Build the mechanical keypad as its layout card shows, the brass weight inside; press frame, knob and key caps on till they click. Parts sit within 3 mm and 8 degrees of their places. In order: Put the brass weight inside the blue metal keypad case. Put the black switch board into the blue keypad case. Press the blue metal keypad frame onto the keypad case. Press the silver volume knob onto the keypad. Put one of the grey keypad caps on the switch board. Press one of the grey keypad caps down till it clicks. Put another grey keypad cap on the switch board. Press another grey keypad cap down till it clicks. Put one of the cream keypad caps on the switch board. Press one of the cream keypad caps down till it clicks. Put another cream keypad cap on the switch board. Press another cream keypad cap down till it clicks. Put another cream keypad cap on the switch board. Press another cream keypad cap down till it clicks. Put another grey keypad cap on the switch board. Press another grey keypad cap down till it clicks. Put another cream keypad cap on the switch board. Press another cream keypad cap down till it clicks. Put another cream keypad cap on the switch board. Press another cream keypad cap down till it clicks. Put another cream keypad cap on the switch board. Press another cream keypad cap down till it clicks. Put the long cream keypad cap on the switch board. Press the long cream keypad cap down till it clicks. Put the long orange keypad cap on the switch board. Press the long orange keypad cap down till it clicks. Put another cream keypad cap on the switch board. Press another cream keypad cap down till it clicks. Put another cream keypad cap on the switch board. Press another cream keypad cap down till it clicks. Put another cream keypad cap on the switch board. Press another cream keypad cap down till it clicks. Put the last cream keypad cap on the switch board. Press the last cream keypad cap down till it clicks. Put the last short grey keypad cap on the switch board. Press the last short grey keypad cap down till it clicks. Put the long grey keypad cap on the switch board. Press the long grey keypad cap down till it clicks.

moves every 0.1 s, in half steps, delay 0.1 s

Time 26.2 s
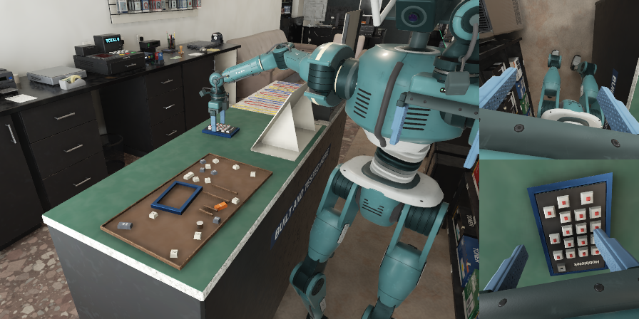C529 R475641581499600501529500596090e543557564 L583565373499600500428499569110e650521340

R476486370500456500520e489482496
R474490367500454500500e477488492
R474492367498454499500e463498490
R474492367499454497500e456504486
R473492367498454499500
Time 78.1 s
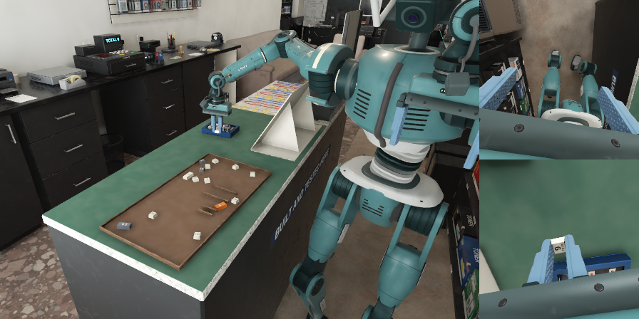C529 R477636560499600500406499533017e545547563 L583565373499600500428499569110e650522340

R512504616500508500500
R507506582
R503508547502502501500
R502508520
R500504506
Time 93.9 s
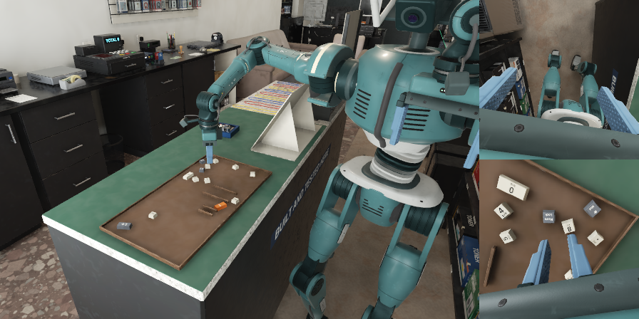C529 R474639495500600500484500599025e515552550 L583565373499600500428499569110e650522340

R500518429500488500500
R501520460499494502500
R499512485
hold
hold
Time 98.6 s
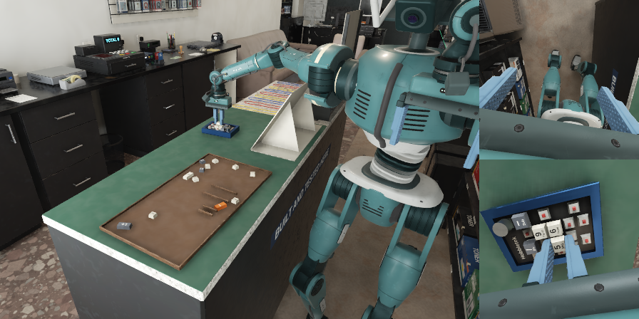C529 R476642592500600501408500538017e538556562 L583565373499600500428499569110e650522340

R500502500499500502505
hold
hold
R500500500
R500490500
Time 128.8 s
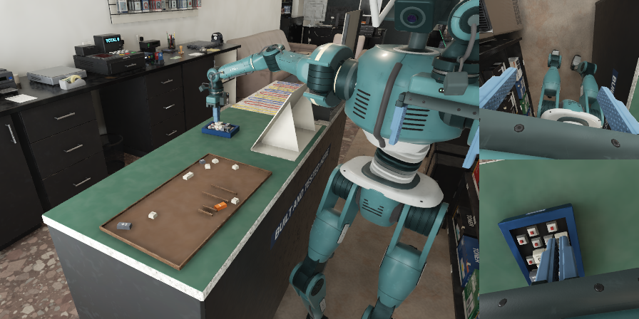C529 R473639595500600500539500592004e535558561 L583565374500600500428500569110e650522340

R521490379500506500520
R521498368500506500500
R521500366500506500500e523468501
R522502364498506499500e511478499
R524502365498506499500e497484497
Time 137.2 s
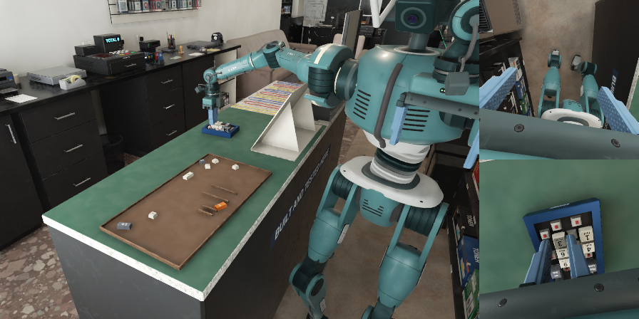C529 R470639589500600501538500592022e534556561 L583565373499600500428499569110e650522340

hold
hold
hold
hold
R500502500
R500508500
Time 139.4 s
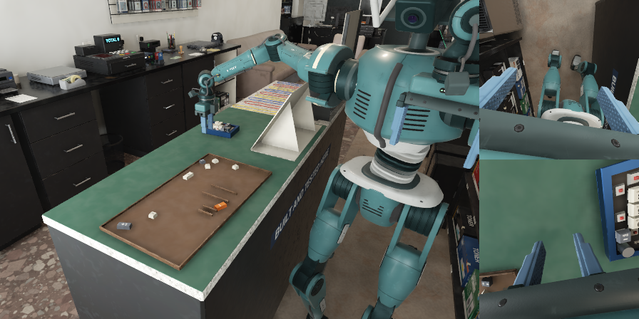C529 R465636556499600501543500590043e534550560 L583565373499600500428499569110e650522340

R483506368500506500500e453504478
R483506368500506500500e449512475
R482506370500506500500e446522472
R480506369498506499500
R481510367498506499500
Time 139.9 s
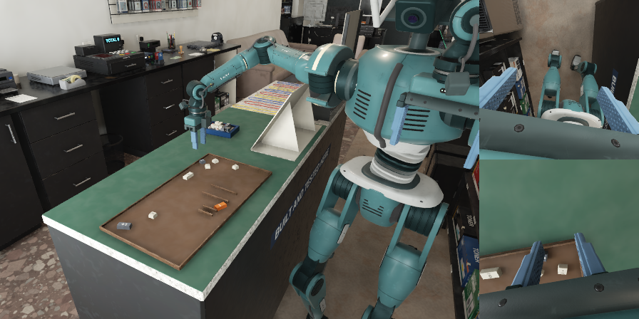C529 R461637521499600500547500588043e522552554 L583565373499600500428499569110e650522340

R482512370500506500500
R485514381499504502500
R487516401499504502500
R490518434
R495518465498502499500
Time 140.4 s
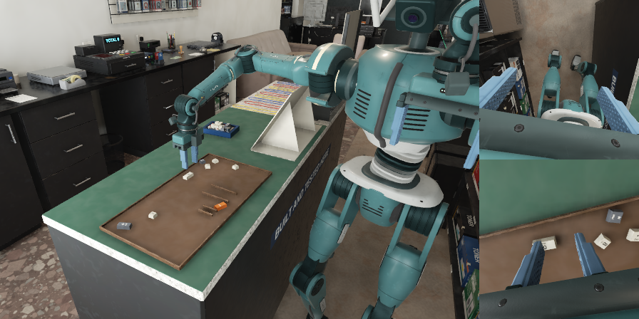C529 R457641490499600500551501586043e505558541 L583565373499600500428499569110e650522340

R498514487
hold
hold
hold
R500508500
R499518502
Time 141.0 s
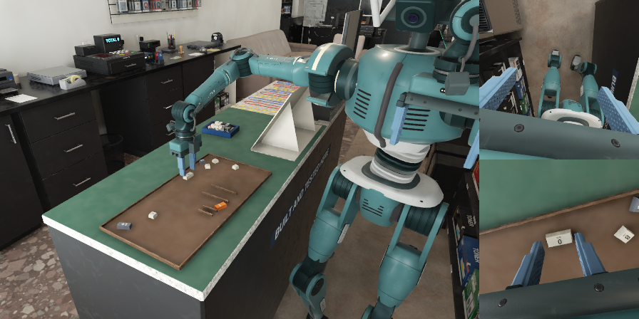C529 R456643485500600499552501585043e503559538 L583565373499600500428499569110e650522340

R499524502
R500522500
R501514498
R500506500502500501500
R500502500
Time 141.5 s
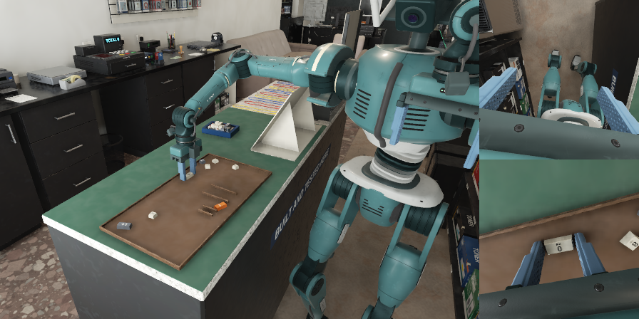C529 R456648485500600499552501585043e502560536 L583565373499600500428499569110e650522340

R500502500500500500482
hold
hold
hold
R499498502
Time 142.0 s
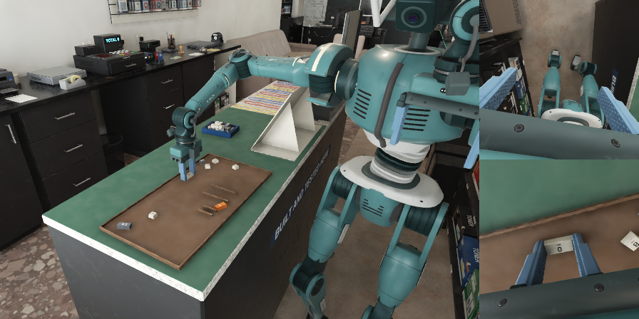C529 R456648485499600499552501585036e501560536 L583565373499600500428499569110e650522340

R499486502
R503470505
R518462535500498500500
R535464573500496500500
R545472607500496500500
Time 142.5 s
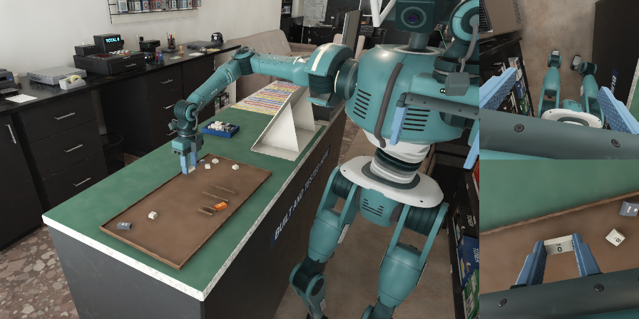C529 R458642490499600500551501586036e504558540 L583565373499600500428499569110e650522340

R548480623501496498500e586468571
R546486633501494498500e589468561
R541490636501494498500e590474553
R534492638501494498500
R528494638500494500500
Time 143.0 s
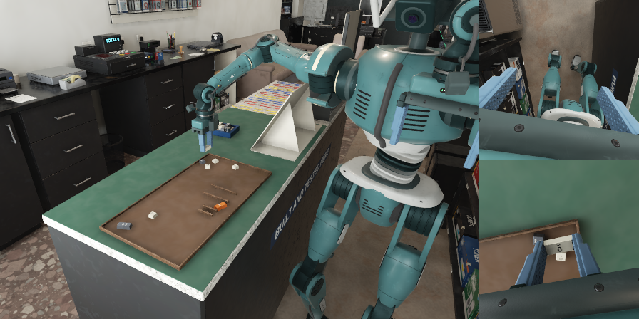C529 R470638523500600500547501588036e526550557 L583565373499600500428499569110e650522340

R521494640502494501500
R515492640502494501500e549494516
R509494640e536506512
R502496640500496500500e518518508
R495498642500494500500e497524503
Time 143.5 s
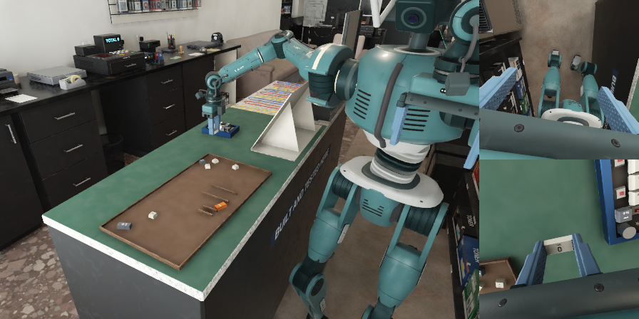C529 R474636560499600500543500590036e541547562 L583565373499600500428499569110e650522340

R490500640500492500500e480530498
R485500628e465538492
R483504610502496501500
R485508577
R489510545503496499500
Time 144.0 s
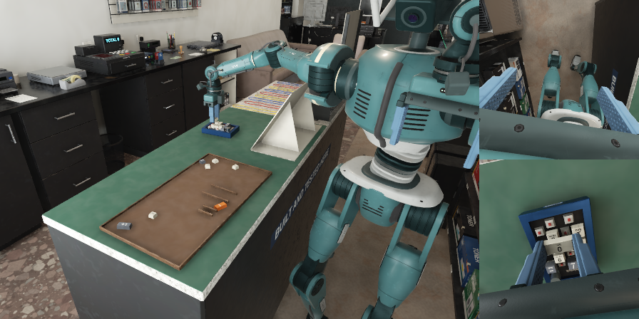C529 R470637593499600500539500592036e535556561 L583565373499600500428499569110e650522340

R494506519
R496502505
hold
hold
R494508500
R489516501499502502500
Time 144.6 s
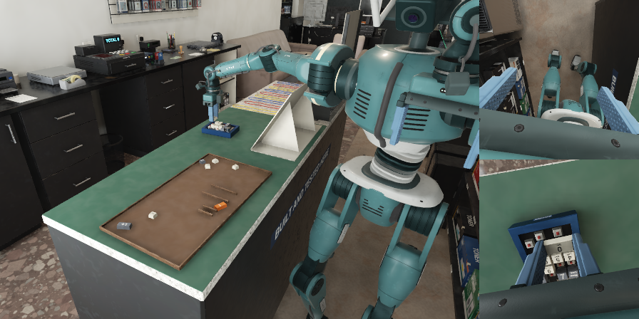C529 R469638597500600501538499593036e530559559 L583565373499600500428499569110e650522340

R491522501
R497520501
R500514500
R500508500500500500510
R500502500500500500505
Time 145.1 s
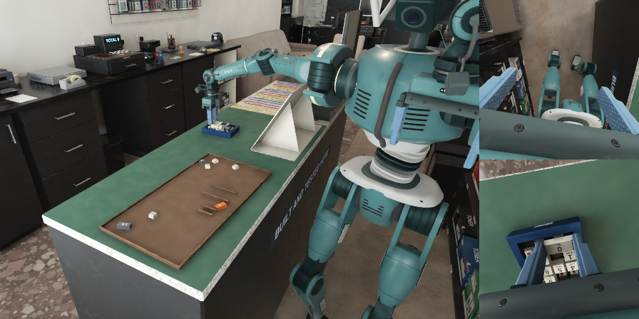C529 R468642597499600501539500592036e527562557 L583565373499600500428499569110e650522340

hold
hold
R500500500
R500488500
R500478500
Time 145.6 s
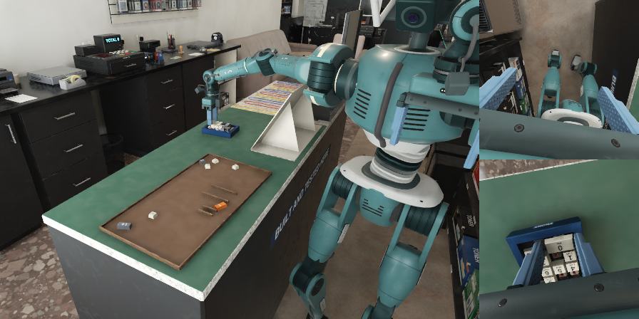C529 R468642597499600501539500592041e527562557 L583565373499600500428499569110e650522340

R500482500
hold
hold
R500500500500500500466
hold
hold
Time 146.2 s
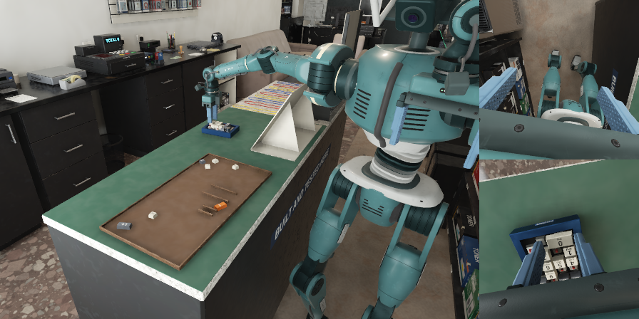C529 R468639597499600501539500592040e528560558 L583565373499600500428499569110e650522340

hold
hold
hold
hold
hold
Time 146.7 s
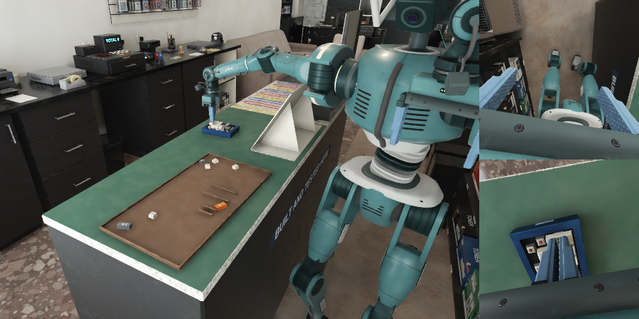C529 R468639597499600501539500592004e528560558 L583565373499600500428499569110e650522340

hold
R500508500
R500514500
R500518500
R500520500
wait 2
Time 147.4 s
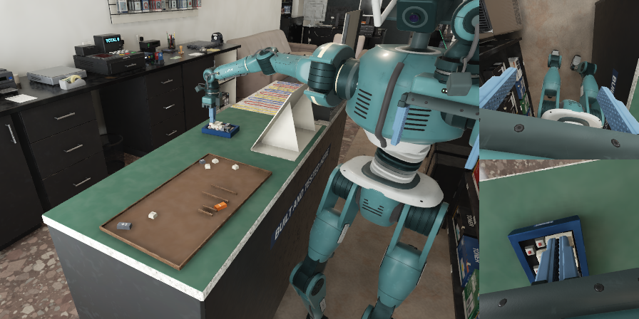C529 R468640597499600501539500592004e527562557 L584565373499600500428499569110e650521340

R500520500
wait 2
R500504500
R500490494501494498500
R506478464500472500500
R511470428500442500500e558460523
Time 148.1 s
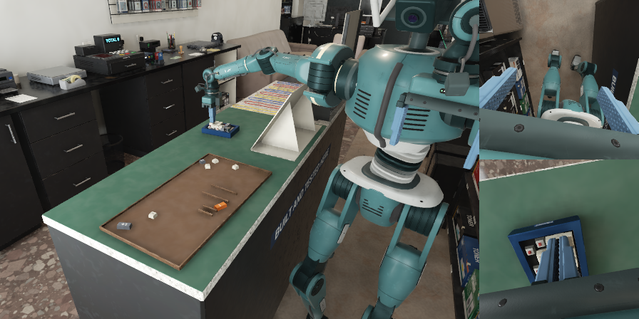C529 R468640597500600501537499593004e528560558 L583565374499600500428500569110e650522340

R514476395500416500500e562464523
R514490374500400500520
R516500362501392498500
R519502361499390497500e520482504
R519502361499390497500e510490501
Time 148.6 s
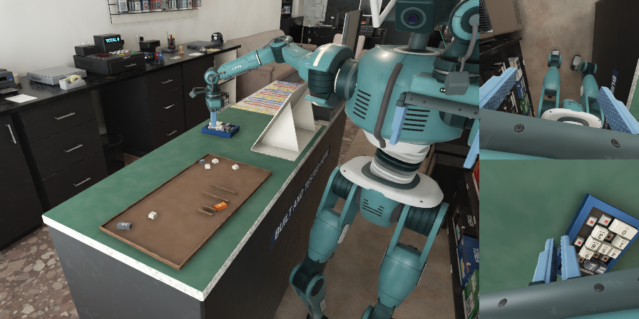C529 R472636566499600501455498589017e542550563 L583565373499600500428500569110e650522340

R516502362498390499500e496496499
R518504363499390497500e481498494
R517504360499392497500e471504492
R519506361499392497500
R516502362498392499500
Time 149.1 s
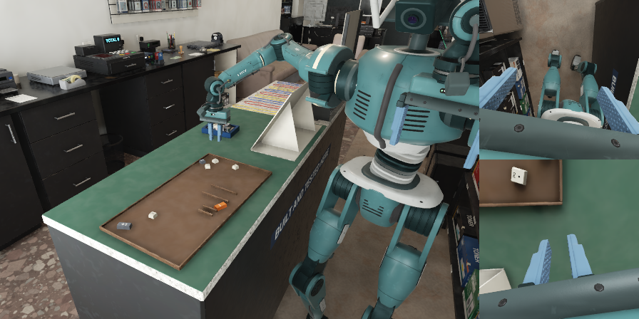C529 R477637533500600501402500521024e539550562 L583565373499600500428499569110e650522340

R518506363498392499500
R516506362498392499500e427522465
R516506362501392498500
R518504363501392498500
R518506363498392499500
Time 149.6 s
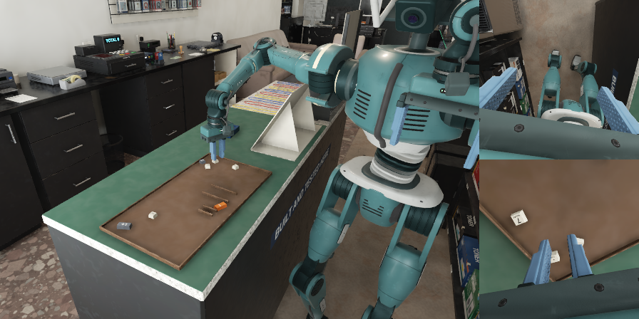C529 R482637497499600500429500430024e521553554 L583565373499600500428499569110e650522340

R519508361498392499500
R518508363500392500500
R517510365500394500500
R515512372498402499500e431526395
R514514389498414499500
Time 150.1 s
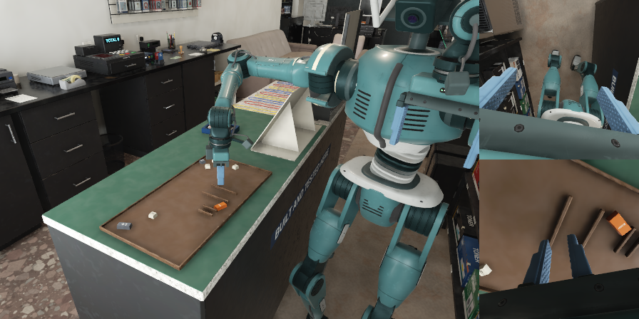C529 R487639461499600500519500402024e499562532 L583565373499600500428499569110e650522340

R509516423500440500500
R508518458500466500500
R503512484500486500500
hold
hold
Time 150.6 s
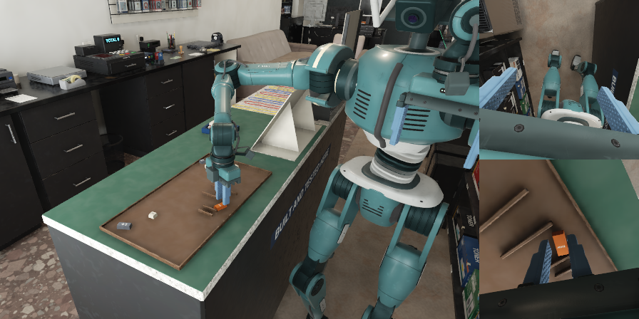C529 R489643443500600500563500422024e490565515 L583565373499600500428499569110e650522340

hold
hold
R500510500
R500518500498498499500
R500522500
R500520500
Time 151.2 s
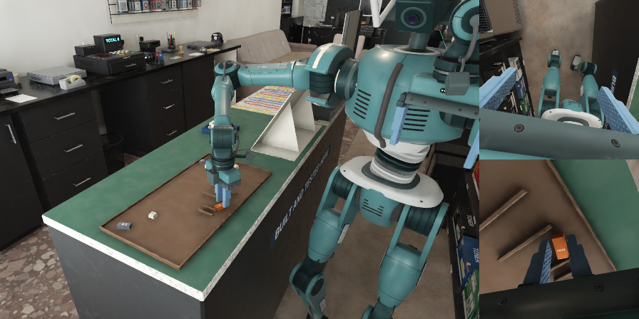C529 R489646443500600499563499423024e490566515 L583565373499600500428499569110e650522340

R500514500
R500508500
hold
R500502500500500500484
hold
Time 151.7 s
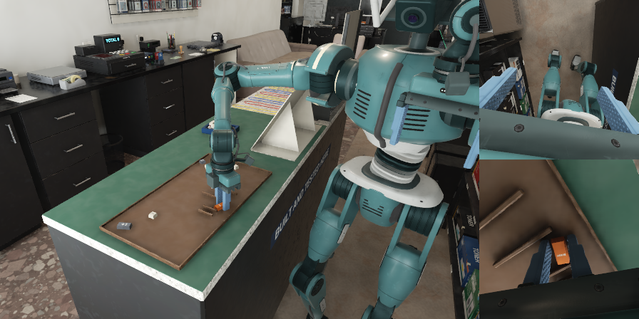C529 R489648443500600499563499423024e490567515 L583565373499600500428499569110e650522340

hold
hold
R500500500
R500488500
R500472506500506500500
R502464539500532500500
